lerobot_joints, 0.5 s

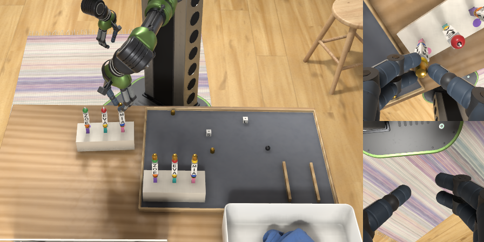R joints -21 -12 37 14 -63 10, 74 -199 641, 0 -1 -100, 100 0 0, 27, tips 0 -23 145, 12 22 147, -12 22 147. L joints 23 22 71 39 -104 78, 564 358 987, -1 0 -100, 10 -100 0, 9, tips 0 14 145, 12 -11 147, -12 -14 146. Torso joints 819. Base. Camera 1330 1181 2102, -54 -42 -73, -63 78 2
{"right_j1.pos": -20.5, "right_j2.pos": -12.1, "right_j3.pos": 36.6, "right_j4.pos": 14.2, "right_j5.pos": -63.3, "right_j6.pos": 9.6, "right_grip.pos": 22, "right_thumb_x.pos": 0.0, "right_thumb_y.pos": -22.9, "right_thumb_z.pos": 145.5, "right_index_x.pos": 11.5, "right_index_y.pos": 21.6, "right_index_z.pos": 146.7, "right_middle_x.pos": -11.5, "right_middle_y.pos": 21.6, "right_middle_z.pos": 146.7, "left_j1.pos": 23.5, "left_j2.pos": 21.9, "left_j3.pos": 71.1, "left_j4.pos": 39.0, "left_j5.pos": -103.9, "left_j6.pos": 78.1, "left_grip.pos": 7, "left_thumb_x.pos": 0.0, "left_thumb_y.pos": 13.7, "left_thumb_z.pos": 145.0, "left_index_x.pos": 11.5, "left_index_y.pos": -11.3, "left_index_z.pos": 146.7, "left_middle_x.pos": -11.5, "left_middle_y.pos": -13.6, "left_middle_z.pos": 146.3, "t1.pos": 819.4, "forward.pos": 0.0, "left.pos": 0.0, "turn_left.pos": 0.0}

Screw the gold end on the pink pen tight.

{"right_j1.pos": -20.4, "right_j2.pos": -12.0, "right_j3.pos": 36.5, "right_j4.pos": 14.1, "right_j5.pos": -63.4, "right_j6.pos": 9.5, "right_grip.pos": 22, "right_thumb_x.pos": 0.0, "right_thumb_y.pos": -23.1, "right_thumb_z.pos": 145.6, "right_index_x.pos": 11.5, "right_index_y.pos": 21.2, "right_index_z.pos": 147.1, "right_middle_x.pos": -11.5, "right_middle_y.pos": 21.2, "right_middle_z.pos": 147.1, "left_j1.pos": 21.2, "left_j2.pos": 10.6, "left_j3.pos": 87.1, "left_j4.pos": 26.9, "left_j5.pos": -68.0, "left_j6.pos": 135.5, "left_grip.pos": 11, "left_thumb_x.pos": 0.0, "left_thumb_y.pos": 16.2, "left_thumb_z.pos": 145.1, "left_index_x.pos": 11.5, "left_index_y.pos": -15.0, "left_index_z.pos": 146.7, "left_middle_x.pos": -11.5, "left_middle_y.pos": -15.0, "left_middle_z.pos": 146.3, "t1.pos": 819.4, "forward.pos": 0.0, "left.pos": 0.1, "turn_left.pos": 0.0}
